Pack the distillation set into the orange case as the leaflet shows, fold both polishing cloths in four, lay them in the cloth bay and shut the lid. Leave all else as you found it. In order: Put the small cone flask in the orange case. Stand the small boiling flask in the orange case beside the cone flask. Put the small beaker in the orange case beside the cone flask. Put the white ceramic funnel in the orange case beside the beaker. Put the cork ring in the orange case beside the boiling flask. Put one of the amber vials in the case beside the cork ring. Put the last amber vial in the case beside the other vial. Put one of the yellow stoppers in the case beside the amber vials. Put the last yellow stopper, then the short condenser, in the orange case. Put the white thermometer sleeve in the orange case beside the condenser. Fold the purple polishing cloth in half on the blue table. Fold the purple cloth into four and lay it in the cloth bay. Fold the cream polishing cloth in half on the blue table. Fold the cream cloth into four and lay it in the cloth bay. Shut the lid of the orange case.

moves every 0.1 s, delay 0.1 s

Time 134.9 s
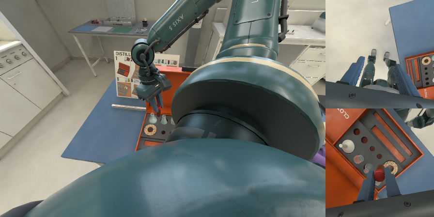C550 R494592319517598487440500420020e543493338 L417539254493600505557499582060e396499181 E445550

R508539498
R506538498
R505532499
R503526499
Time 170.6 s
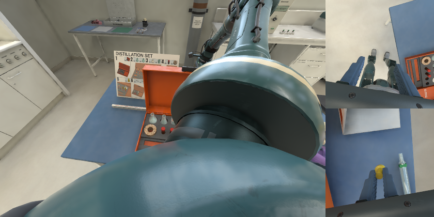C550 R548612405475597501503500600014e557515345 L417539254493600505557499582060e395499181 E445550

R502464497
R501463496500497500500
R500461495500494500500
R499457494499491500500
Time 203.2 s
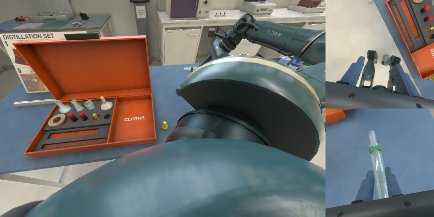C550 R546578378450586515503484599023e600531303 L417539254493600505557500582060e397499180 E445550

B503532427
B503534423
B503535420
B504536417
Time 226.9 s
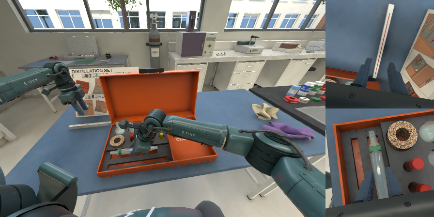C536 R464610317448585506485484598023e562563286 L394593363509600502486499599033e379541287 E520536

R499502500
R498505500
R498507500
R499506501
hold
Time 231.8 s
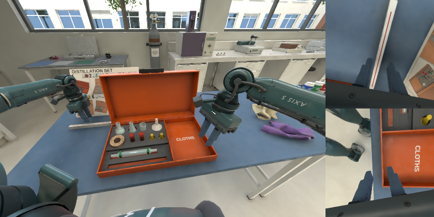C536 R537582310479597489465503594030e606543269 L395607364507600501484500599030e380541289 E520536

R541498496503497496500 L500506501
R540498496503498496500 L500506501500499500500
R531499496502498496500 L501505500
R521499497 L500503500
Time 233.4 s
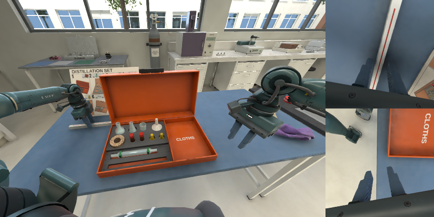C536 R560581307487599495460500592030e618541257 L395617364507600501483500599030e381543291 E520536

L500500500
hold
L500500500500500500495
hold
L500500500500500500495
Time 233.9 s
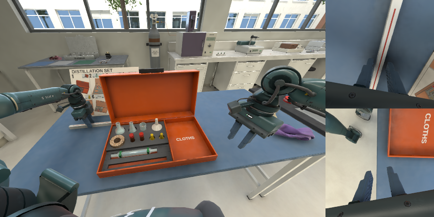C536 R560581307487599495460500592030e617541257 L395618364507600501483500599025e381543291 E520536

hold
L500500500500500500495
hold
L500500500500500500495
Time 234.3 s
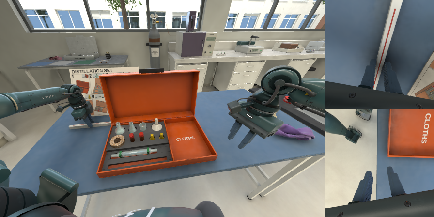C536 R560581307487599495460500592030e617541257 L395618364507600501483500599017e381543291 E520536

hold
L500500500500500500496
hold
L500500500500500500496
hold
L500500500500500500505
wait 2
L499497499
L499494499
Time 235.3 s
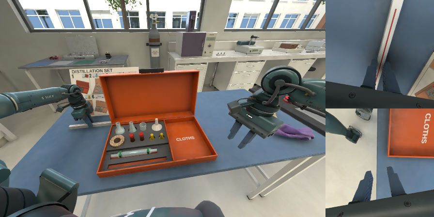C536 R560581307487599495460500592030e617541257 L395618364507600501483500599013e381543291 E520536

L499491499
L499489498
L498487497
L498486495
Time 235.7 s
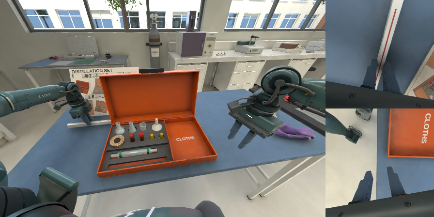C536 R560581307487599495460500592030e617541257 L394613363507600501483500599013e381543290 E520536

L498481492
L498476489
L499474487
L500475485
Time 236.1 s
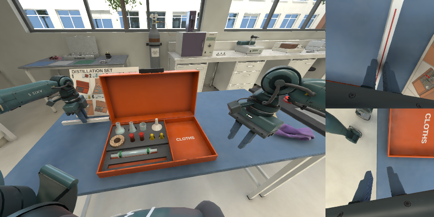C536 R560581307487599495460500592030e617541257 L393605359507600502483499599013e378543285 E520536

L501478480
L503481476
L507486471
L509490467e493516476
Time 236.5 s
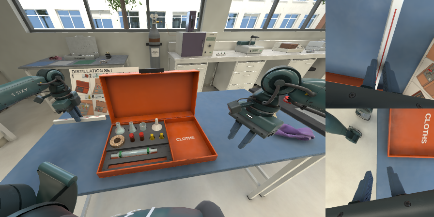C536 R560581307487599495460500592030e618541257 L394595350506600502483499599013e374546277 E520536

L510494465
L511496465
L511496465
L511496466
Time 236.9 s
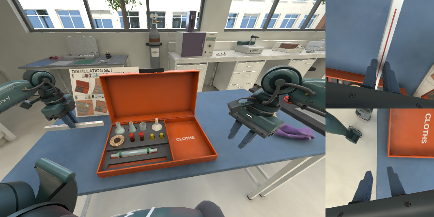C536 R560581307487599495460500592030e618541257 L399593336506600502483499599013e371552266 E520536

L512496465
L513496466
L516497468e498501478
L521498472e498490484
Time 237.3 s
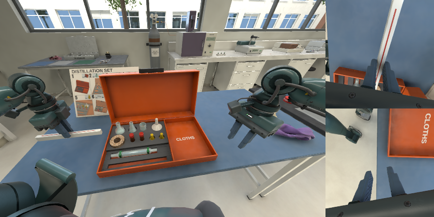C536 R560581307487599495460500592030e618541257 L404591321506600502483499599013e370557256 E520536

L527499479e498488493
L532500486
L535501492
L536502496
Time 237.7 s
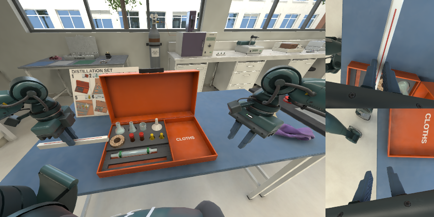C536 R560581307487599495460500592030e617541257 L416591313506600501483500599013e370554252 E520536

L536502497
L537502497500500500500
L536502497
L536502497
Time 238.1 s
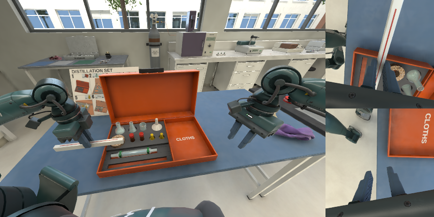C536 R560581307487599495460500592030e617541257 L432592311506600501483500599013e370550263 E520536

L536501497
L536501497
L536502497
L537502497501500500500
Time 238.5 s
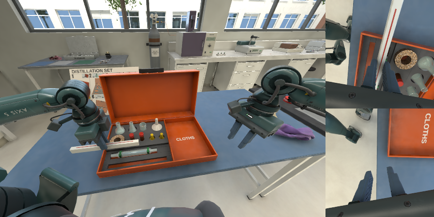C536 R560581307487599495460500592030e617541257 L447592310506600501483501599013e374545277 E520536

L536502497
L536503497e525485537
L534506498
L529510498
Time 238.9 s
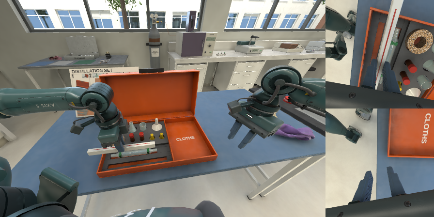C536 R560581307487599495460500592030e617541257 L463594309506600501483500599013e384539294 E520536

L522515498
L516517499
L511519500
L508520500
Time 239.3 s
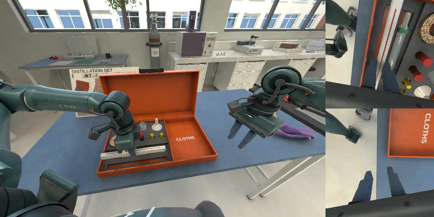C536 R560581307487599495460500592030e617541257 L472600308506600501483500599013e393538304 E520536

L505517499
L504512499
hold
hold
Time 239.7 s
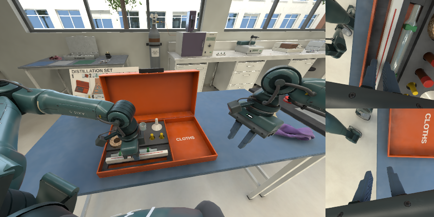C536 R560581307487599495460500592030e617541257 L474607308507600501483500599013e396540308 E520536

hold
L499503500
L498507500
L498509500
L498508500
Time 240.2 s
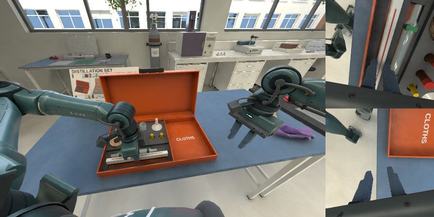C536 R560581307487599495460500592030e617541257 L474608308507600501483500599013e396541307 E520536

L498508499
L498507499
L499505500
hold
